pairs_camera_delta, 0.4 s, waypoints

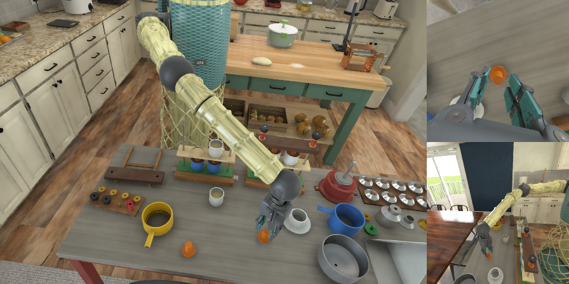R 185 292 848, -7 74 67, -76 -47 45, 40. Camera 1674, 7 -75 -66

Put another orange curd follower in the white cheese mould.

position x=-2 y=+19 z=+16 rotation rx=-0.2 ry=+0.0 rz=+0.0
